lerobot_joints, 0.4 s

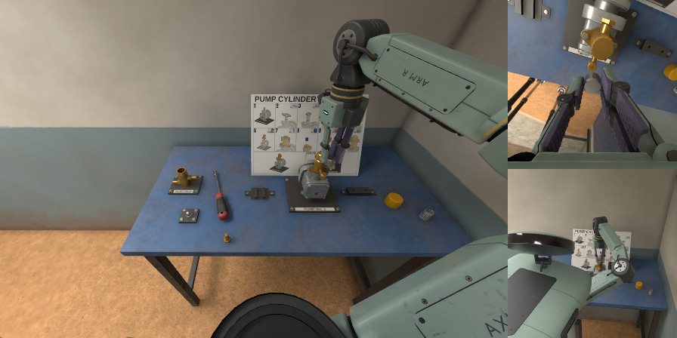R joints 62 117 -75 99 -59 105 10, 663 -54 220, -8 -6 -100, 56 -83 0, 23. Torso joints 597. Base. Camera 235 24 532, 70 21 -69, 29 -96 0
{"j1.pos": 61.6, "j2.pos": 117.3, "j3.pos": -74.7, "j4.pos": 99.0, "j5.pos": -59.5, "j6.pos": 104.7, "j7.pos": 9.5, "grip.pos": 19, "t1.pos": 597.4, "forward.pos": 0.0, "left.pos": 0.0, "turn_left.pos": 0.0}

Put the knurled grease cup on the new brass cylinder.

{"j1.pos": 62.0, "j2.pos": 114.8, "j3.pos": -77.2, "j4.pos": 102.7, "j5.pos": -62.0, "j6.pos": 101.4, "j7.pos": 10.8, "grip.pos": 12, "t1.pos": 597.5, "forward.pos": -0.1, "left.pos": 0.0, "turn_left.pos": 0.0}
